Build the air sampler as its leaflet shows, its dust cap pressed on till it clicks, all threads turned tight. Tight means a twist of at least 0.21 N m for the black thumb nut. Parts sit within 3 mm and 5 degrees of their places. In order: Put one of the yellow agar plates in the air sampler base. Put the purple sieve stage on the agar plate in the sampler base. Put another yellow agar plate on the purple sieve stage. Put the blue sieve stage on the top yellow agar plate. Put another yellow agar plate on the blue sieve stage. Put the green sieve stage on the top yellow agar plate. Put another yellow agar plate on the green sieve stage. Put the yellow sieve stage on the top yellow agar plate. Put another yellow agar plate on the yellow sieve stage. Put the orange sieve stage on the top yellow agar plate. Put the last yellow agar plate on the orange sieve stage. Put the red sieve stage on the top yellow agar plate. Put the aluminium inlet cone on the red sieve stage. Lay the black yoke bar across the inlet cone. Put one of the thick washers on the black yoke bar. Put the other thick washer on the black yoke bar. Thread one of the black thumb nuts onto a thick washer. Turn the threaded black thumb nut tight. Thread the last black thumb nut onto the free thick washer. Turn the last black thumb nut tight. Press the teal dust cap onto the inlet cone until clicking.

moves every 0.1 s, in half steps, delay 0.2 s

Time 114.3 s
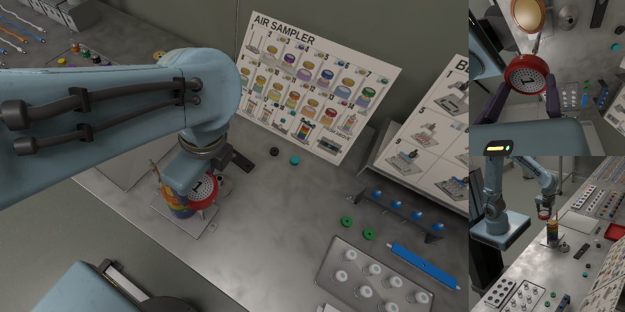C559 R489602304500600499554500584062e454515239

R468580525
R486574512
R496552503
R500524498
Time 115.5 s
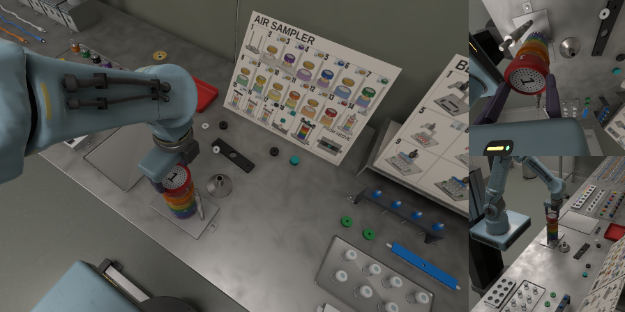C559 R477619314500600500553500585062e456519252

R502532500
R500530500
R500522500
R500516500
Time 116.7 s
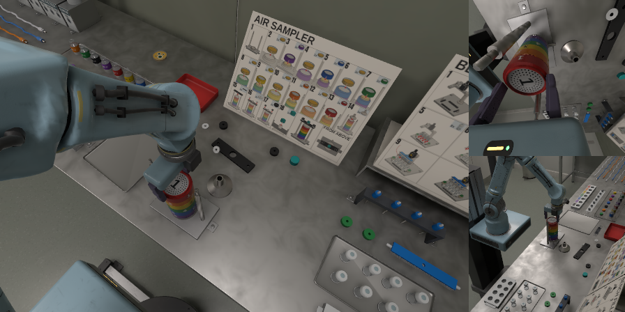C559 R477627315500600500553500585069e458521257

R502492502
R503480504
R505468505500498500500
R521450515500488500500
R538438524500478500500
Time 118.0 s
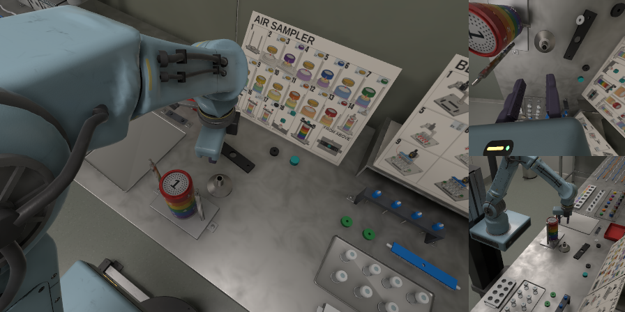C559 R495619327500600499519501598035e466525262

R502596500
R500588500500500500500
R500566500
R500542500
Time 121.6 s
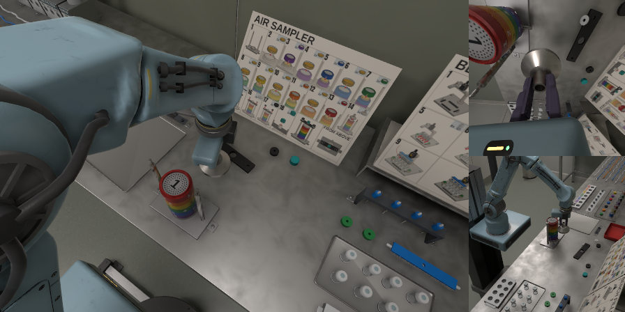C559 R493619324500600500523500597020e466525262

R437440451500532502500
R442476453498532502500
R449508458498528500500
R470530477500516500500
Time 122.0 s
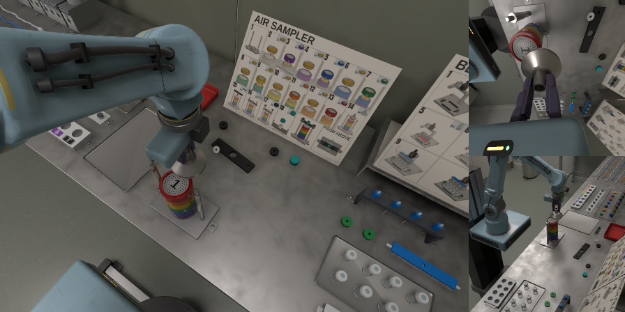C559 R480604314500600501545499589020e455517247

R489534494
R500524498
hold
hold
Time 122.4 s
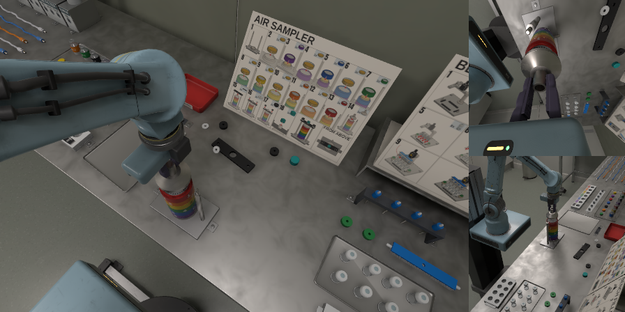C559 R474610310500600500554500584020e452516243

hold
hold
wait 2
R498512502
R498524502
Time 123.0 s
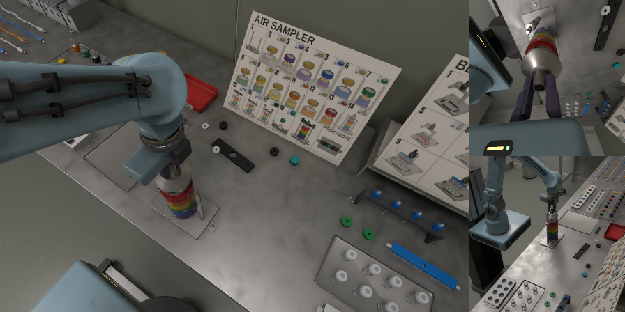C559 R474610310500600500553500584020e452516243

R498530500
R498528500
R500522500
R500518500
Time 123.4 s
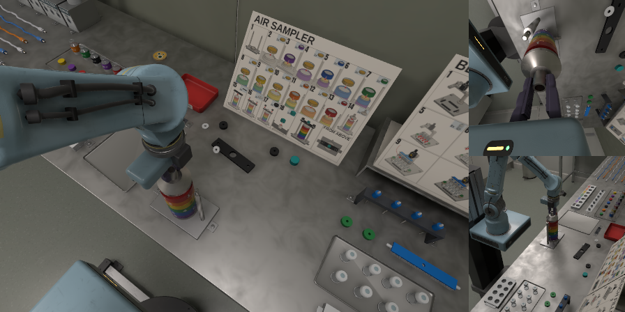C559 R474616310500600500553500585020e453517246

hold
R500502500
hold
hold
R500500500
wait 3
R500500500500500500510
R500500500500500500508
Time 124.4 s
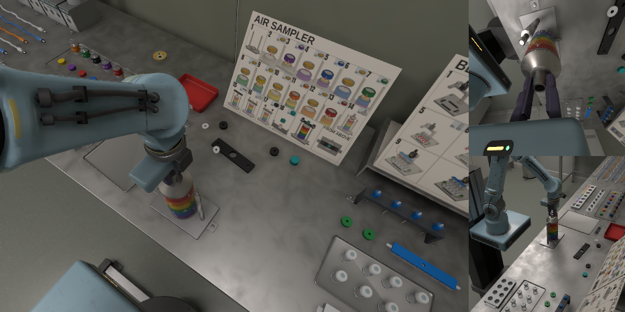C559 R474618310500600500554500584020e454517248

hold
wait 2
R502498502
R503490504
R503476504
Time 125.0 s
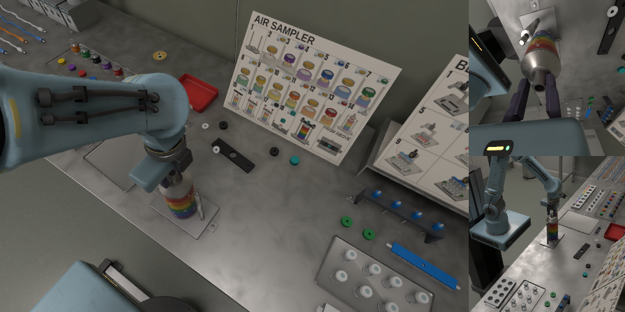C559 R474618310500600500554500584028e454517248

R508464511500502500500
R523456531500504500500
R539466552500504500500
R549500567500506500500
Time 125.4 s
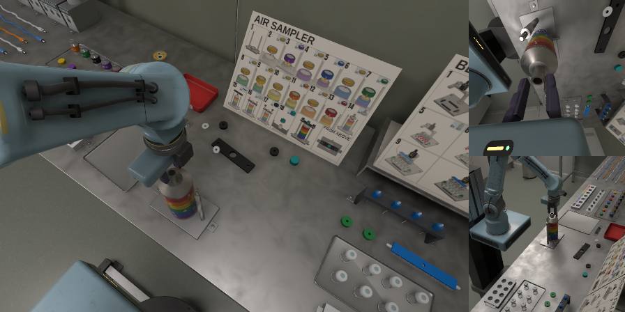C559 R475613311500600500554500584028e453517246

R555534574500506500518
R557552574500506500500
R554558568500506500500
R551564567500506500500
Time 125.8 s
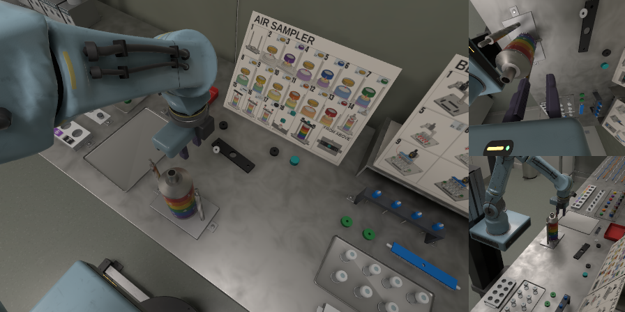C559 R485613325500600500557500582029e459522258

R547568565502506500500
R544574562502506500500
R541576556500504498500
R539582552500504498500
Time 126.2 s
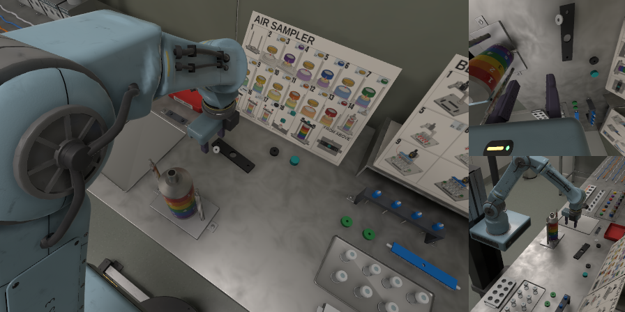C559 R496626339499600500561501579046e468533275

R533586543502504500500
R525590530
R516586522
R506564511500502500500
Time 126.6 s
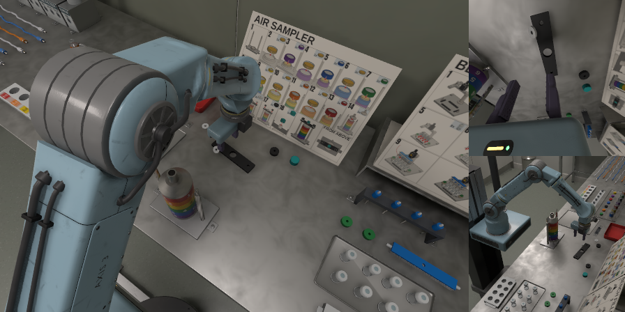C559 R505644351500600500564500577046e475548289

R502538502e512522512
R500518500e509508503
hold
hold
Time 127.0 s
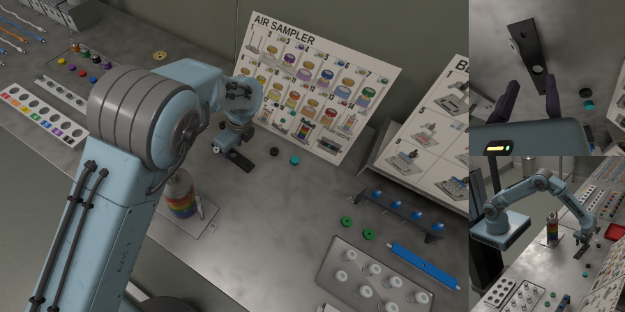C559 R507658353500600500565501576046e479557295

hold
hold
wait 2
R502514500
R502530500
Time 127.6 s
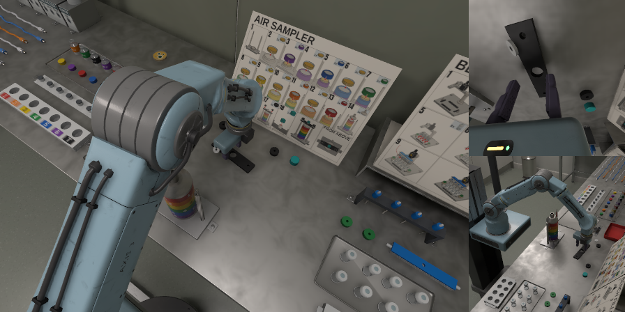C559 R507659353500600500565500576046e479557295

R502534502
R500528500500500500480
R500516498
R497504496
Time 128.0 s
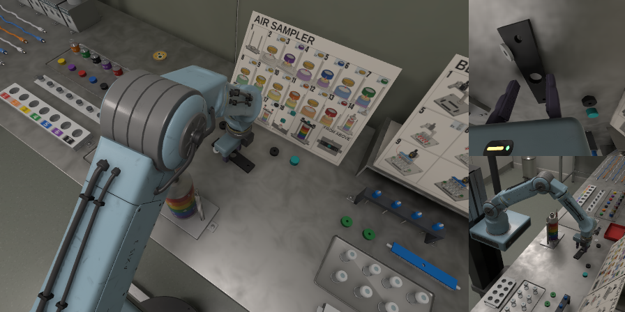C559 R507664353500600500565501576046e480560297

hold
hold
hold
R500500500
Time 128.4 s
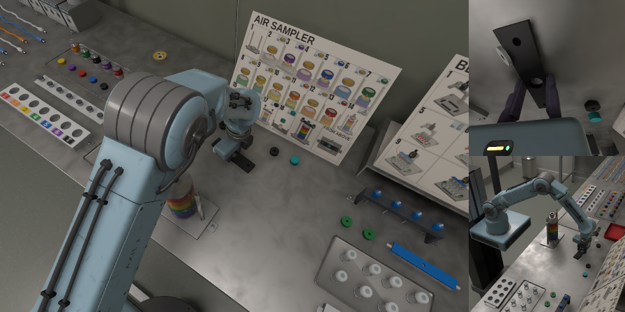C559 R507666353500600500565500576033e480561298

R500500500500500500490
hold
hold
hold
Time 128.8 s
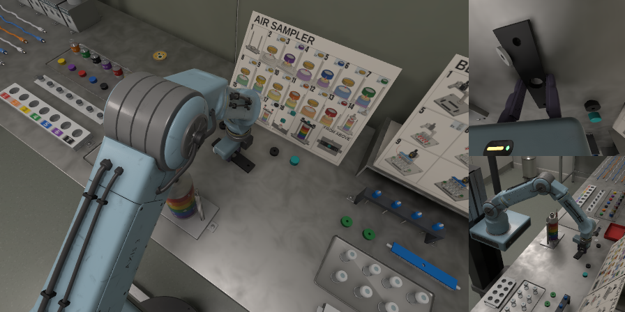C559 R507666353500600500565500576033e480561298

R505500505
R508500509
R510500513
R510498513
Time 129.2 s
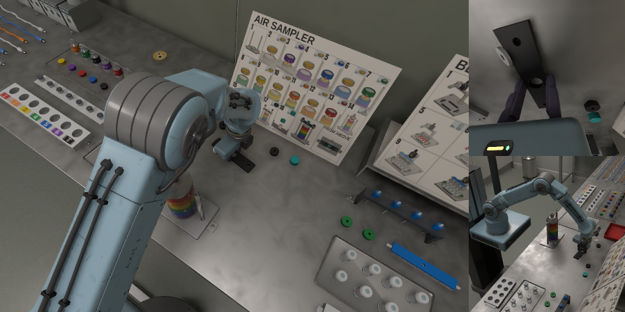C559 R507666354500600500565500576033e480561298

R510498513
R510496511
R507482505
R500462498
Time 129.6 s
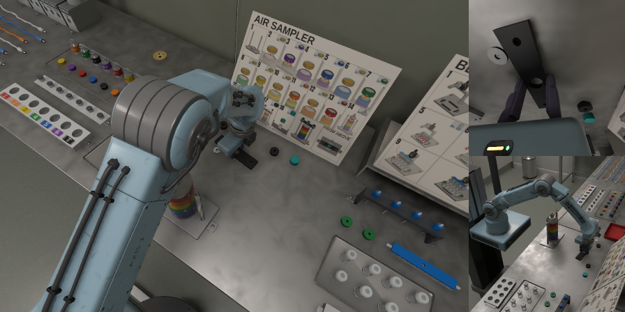C559 R510665356500600500565500576033e481563299

R487434484500498500500
R477418469500496500500
R467414457500496500500
R459416446500496500500
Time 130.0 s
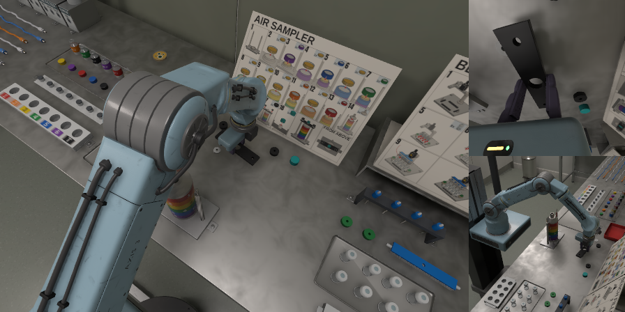C559 R509657355500600500564500577033e480558296

R454422441500496500500
R451424437498494500500e468428430
R451426437498494500500
R451424437498494500500
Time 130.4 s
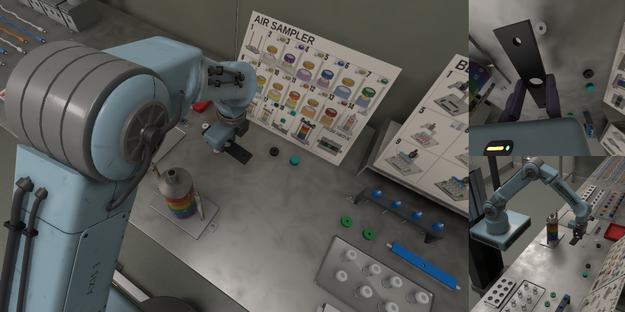C559 R501639344500600501562499579033e472541283

R451426437
R453428437498496500500
R451426435500494500500
R449428435500494500500
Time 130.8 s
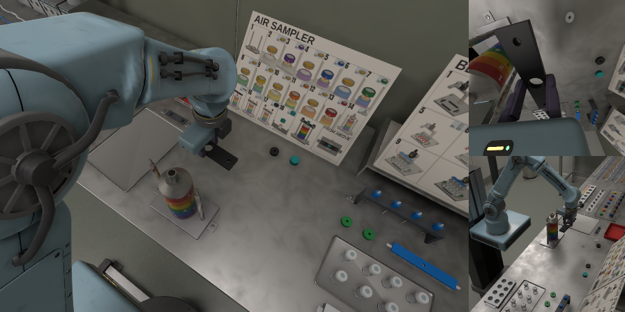C559 R490623331500600500558500581033e464527267

R449444435498494502500
R451464437498494502500
R469498458
R487524484
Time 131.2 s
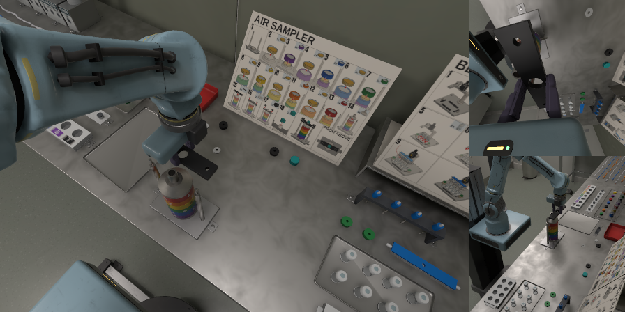C559 R479608317500600500555500584033e455518249

R498524500
hold
hold
hold
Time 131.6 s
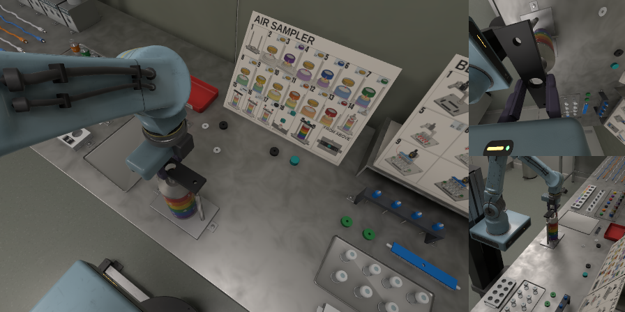C559 R475610312500600500553500585033e453516245

hold
hold
hold
R500512500
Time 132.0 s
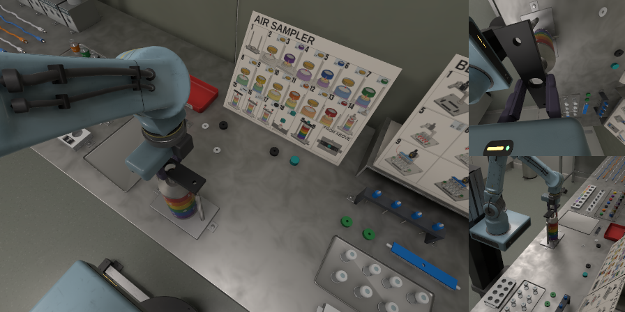C559 R475610311500600500553500585033e453516245

R500524498
R500528500
R500522500
R500520500
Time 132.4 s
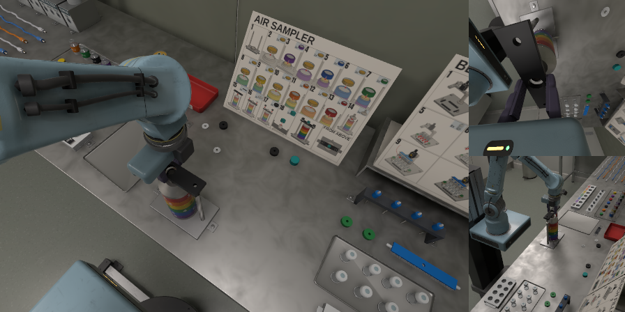C559 R475613311500600500553500585033e453517246

R500518500
R500510500
R500502500
hold
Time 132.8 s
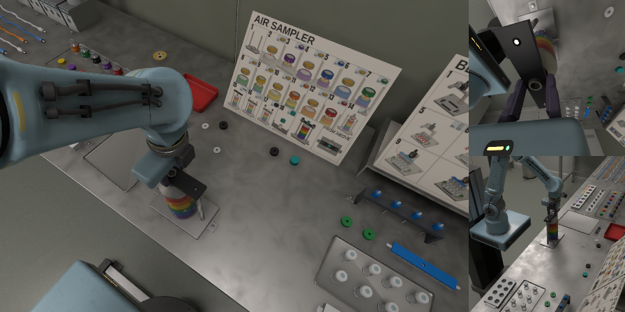C559 R475617311500600500553500585033e454518249

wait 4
R500502500
R500504500
R500508500
R500510500
R500510500
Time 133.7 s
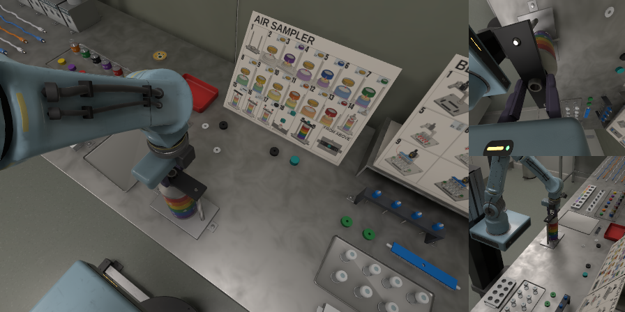C559 R475618311500600500553500585033e454518249

R500510500
hold
R500502500
R500502500
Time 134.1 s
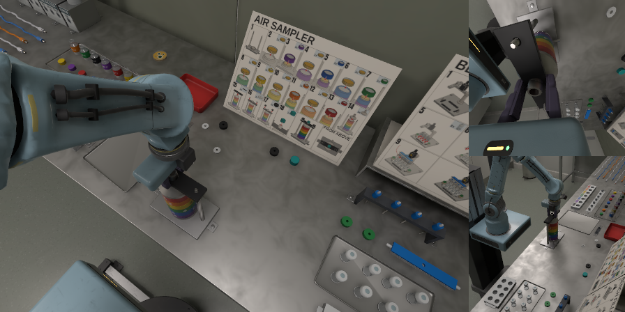C559 R475620311500600500553500585033e455518250

hold
hold
R500500500
hold
hold
hold
R500500500500500500510
R500500500500500500508
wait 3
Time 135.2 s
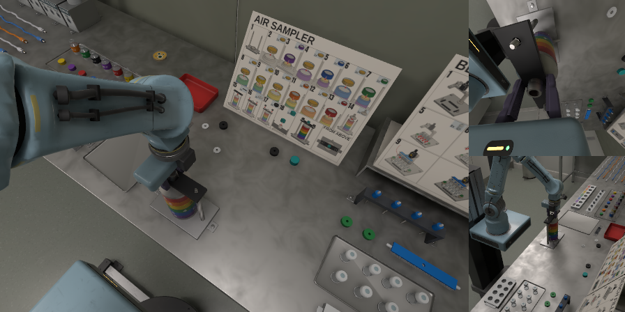C559 R475620311500600500553500585036e455518250

R502498502
R503490504
R502476502
R503458508
R508436523
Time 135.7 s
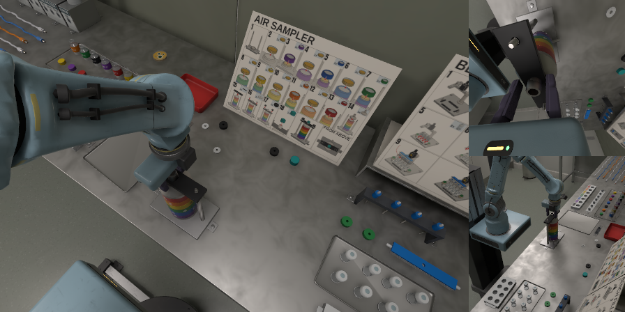C559 R475619312500600500553500585041e455518250

R517442542
R527482567
R534526584500500498491
R534554584
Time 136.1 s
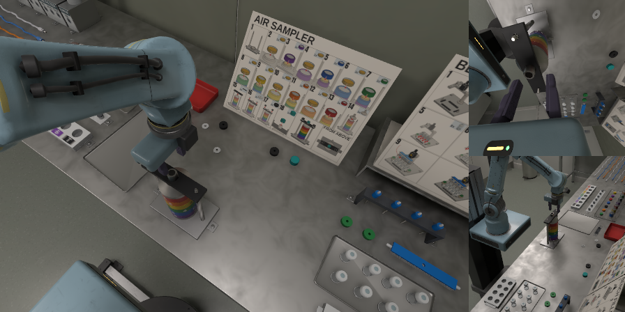C559 R477608316500600500553500585041e454517248

R529566576
R528574572
R528578571
R527580567
